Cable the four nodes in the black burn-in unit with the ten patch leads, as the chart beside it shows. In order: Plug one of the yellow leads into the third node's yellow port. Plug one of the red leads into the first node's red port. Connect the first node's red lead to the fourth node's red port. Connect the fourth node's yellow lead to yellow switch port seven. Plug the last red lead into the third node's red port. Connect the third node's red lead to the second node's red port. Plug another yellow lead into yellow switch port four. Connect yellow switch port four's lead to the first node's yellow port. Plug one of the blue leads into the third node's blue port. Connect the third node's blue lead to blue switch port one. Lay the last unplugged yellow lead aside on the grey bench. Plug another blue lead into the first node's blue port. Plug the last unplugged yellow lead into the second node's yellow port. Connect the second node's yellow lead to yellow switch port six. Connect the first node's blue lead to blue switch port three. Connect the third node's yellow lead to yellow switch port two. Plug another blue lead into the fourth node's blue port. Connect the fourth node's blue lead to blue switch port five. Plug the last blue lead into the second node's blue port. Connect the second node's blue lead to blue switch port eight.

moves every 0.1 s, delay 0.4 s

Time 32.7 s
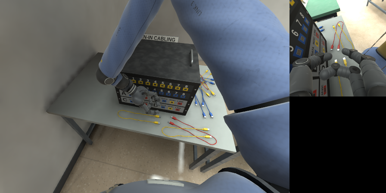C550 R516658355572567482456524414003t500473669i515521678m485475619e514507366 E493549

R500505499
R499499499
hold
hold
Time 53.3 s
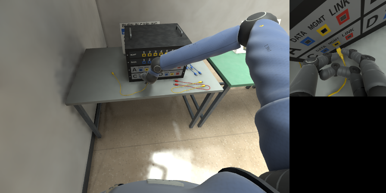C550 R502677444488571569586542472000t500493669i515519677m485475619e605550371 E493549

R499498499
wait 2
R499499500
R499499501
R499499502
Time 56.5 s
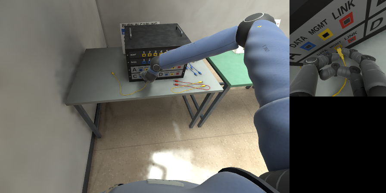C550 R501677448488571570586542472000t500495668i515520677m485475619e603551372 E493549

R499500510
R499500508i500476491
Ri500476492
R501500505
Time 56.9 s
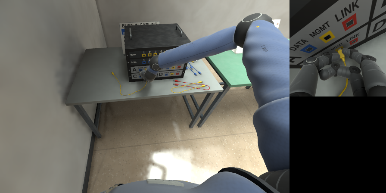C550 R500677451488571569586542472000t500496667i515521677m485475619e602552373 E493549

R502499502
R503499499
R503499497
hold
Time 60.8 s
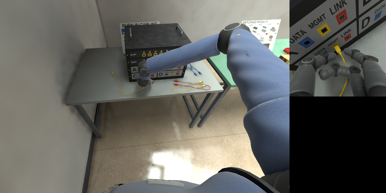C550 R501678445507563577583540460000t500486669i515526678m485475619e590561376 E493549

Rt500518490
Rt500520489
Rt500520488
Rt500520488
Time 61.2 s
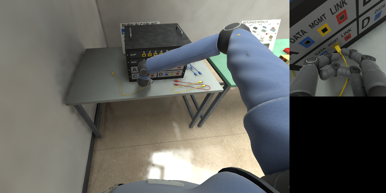C550 R501678445506563577583540461000t500495668i515518676m485475619e590561376 E493549

hold
hold
R499499501
R498498502
R498498502
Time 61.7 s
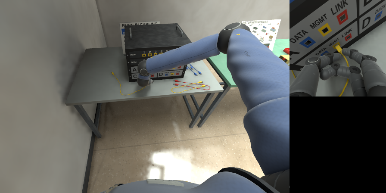C550 R501678446506563577583540461000t500499669i515521676m485475619e590561376 E493549

R499498502
Rt500500497
Rt500496499
Rt500493500
R498498505t500496499
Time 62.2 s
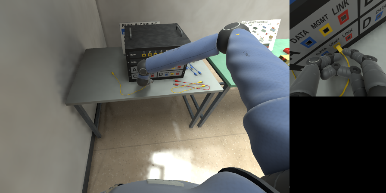C550 R500678446506563577583539461000t500501668i515523676m485476620e589561376 E493549

R496498508t500501497e496497501
Rt500507495e497497501
hold
hold
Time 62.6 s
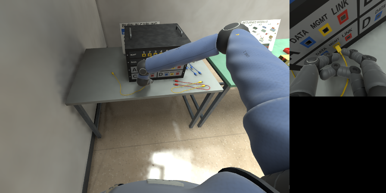C550 R500678446507564577583539460000t500494669i515518675m485475619e589561376 E493549

R497498505t500514493
Rt500521488
R499498506t500521488
R501498507t500521487
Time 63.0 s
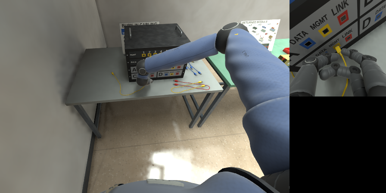C550 R500678447507564577583539460000t500493667i515518674m485475619e588561377 E493549

R501499506t500519488
R501499505t500517489
hold
hold
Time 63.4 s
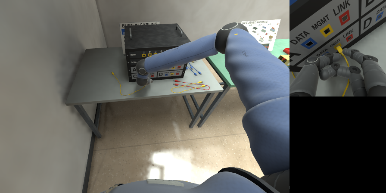C550 R500678447507563577583539460000t500500666i515524675m485475619e588561377 E493549

R499499507
R497499509
hold
hold
R499499506
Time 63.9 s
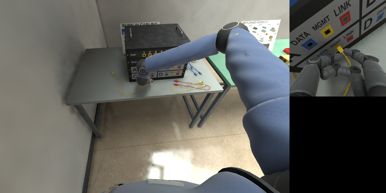C550 R500678448507564577583539460000t500502666i515526676m485476619e589560377 E493549

hold
R500499505
R502499499
R504499494
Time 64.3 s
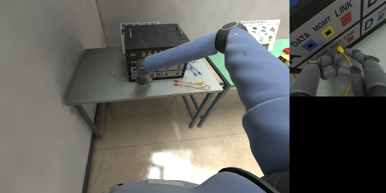C549 R499677449508564577583539459000t500504665i515527676m485476620e587560377 E493549

R504500493
hold
Rt500492504
hold
Rt500494503
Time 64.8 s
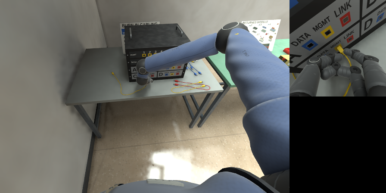C550 R500677447507563577583539460000t500505665i515523676m485476620e589560376 E493549

Rt500498501
Rt500499499
Rt500485507i500509499
R497498501t500483507
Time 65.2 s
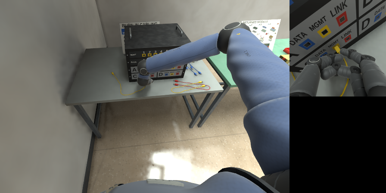C550 R501678446507563577583539460000t500503664i515514674m485476620e590560376 E493549

Rt500484505i500512501
Rt500486502i500516503
Rt500495500i500516504
Rt500501499i500511503
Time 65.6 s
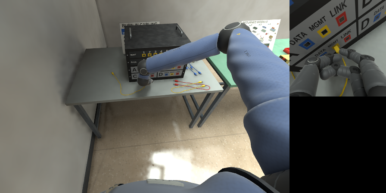C550 R501678446507564577583539460000t500501664i515513673m485475619e590560376 E493549

Rt500504499i500504502
Rt500504499i500500502
hold
hold
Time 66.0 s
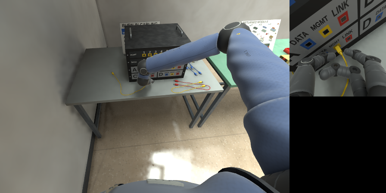C550 R501678446507563577583540460000t500482670i515531675m485475619e590560376 E493549

Rt500501500
hold
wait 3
R500498499
hold
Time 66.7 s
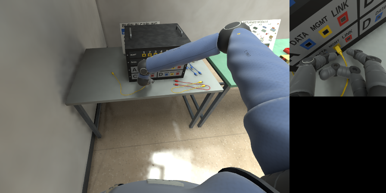C550 R501678446506563577583540460000t500487668i515535678m485475619e590560376 E493549

hold
R499498497
R500494492
R501490486
R502485477
R503482470e504495498
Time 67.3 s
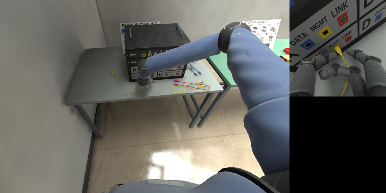C550 R501677446507563577583540460000t500487668i515535678m485475619e590560376 E493549

R503482466e503496500
R502484467e500499500
R502488472e498499501
R501492480
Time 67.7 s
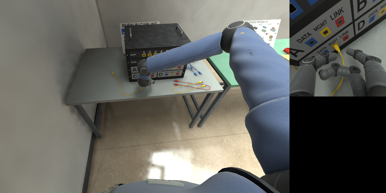C550 R502673439506563577583540461000t500487669i515534678m485475619e592559375 E493549

R500496489
hold
hold
hold
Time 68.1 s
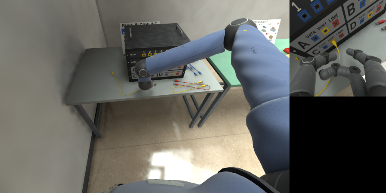C550 R503667427506563577583540461000t500487668i515534678m485475619e593557375 E493549

hold
R499488498500499499500
R502478499498497498500e509476498
R513475502493493497500e534467490
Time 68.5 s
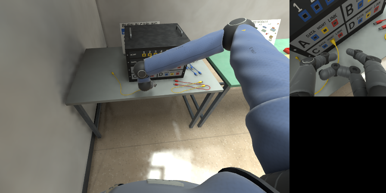C550 R503667425506563577583540460000t500487668i515534678m485475619e592557376 E493549

R526478506488490496500e559471479
R536484509486488498500e575480470
R540491510487488500500
R542495511488487501500
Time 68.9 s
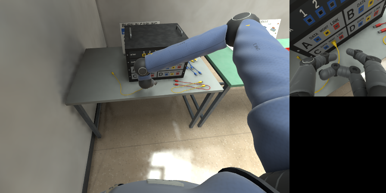C550 R504661425505565576585537462000t500487668i515534678m485475619e593552375 E493549

R544498511489486502500
R545498510491484504500
R545497510493483506500
R547497511497481508500e562510448
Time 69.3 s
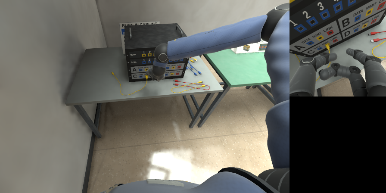C550 R519657429497578563591528470000t500487668i515534678m485475619e617542366 E493549

R551499512500478509500e559512445
R553499512504477510500e551517448
R554499513509475509500
R553502512514473508500
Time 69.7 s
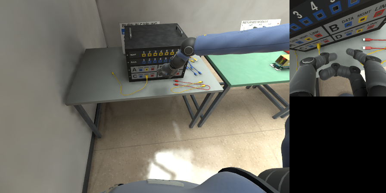C550 R537657434479584550595530489000t500487668i515534678m485475619e644544348 E493549

R546512509516473507500
R537524508516473506500
R519539505513476502500
R505546502510481499500e483510524
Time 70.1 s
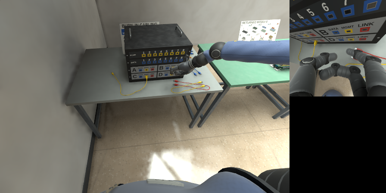C550 R558658439453576545588541523000t500487668i515534678m485475619e665549327 E493549

R499539500506487498500e480500526
R500523500504493498500e484496521
R501510498e490496513
Re496502506
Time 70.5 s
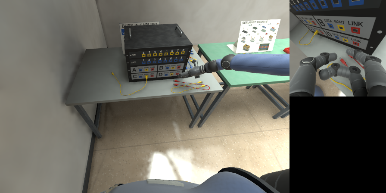C550 R569670442433565537570537561000t500487668i515534678m485475619e669557321 E493549

hold
hold
hold
hold
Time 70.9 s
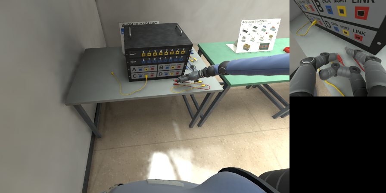C550 R570679442431564534564532569000t500487668i515534678m485475619e663555329 E493549

R498498499
R498498499
hold
hold
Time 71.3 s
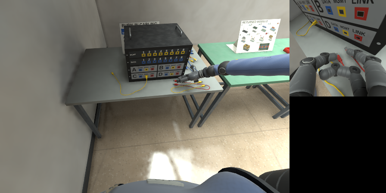C550 R570679442431564534565532569000t500487668i515534678m485475619e663555329 E493549

Rt500487501i500488500
hold
Rt500487501i500488500
Rt500494500
hold
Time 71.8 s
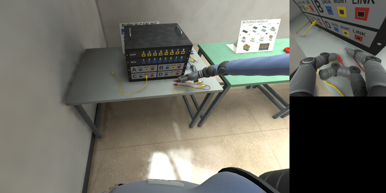C550 R570679442431564534565532569000t500487669i515534678m485475619e663555329 E493549

hold
hold
hold
hold
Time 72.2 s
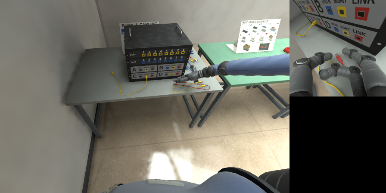C550 R570679442431564534565532569003t500472670i515521678m485475619e663555329 E493549

hold
hold
R500498498
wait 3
R499505496
R500512494500501499500
R500516494
R499515495500501500500
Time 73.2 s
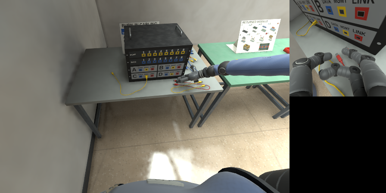C550 R570679442431564534565532569003t500472669i515520678m485475619e663555329 E493549

R500514496
R500510498
R499504499
hold
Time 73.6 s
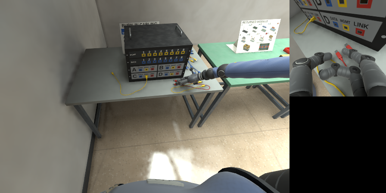C550 R570685440432565534565532568003t500472669i515520678m485475619e663557329 E493549

hold
hold
R500500499
R500502499
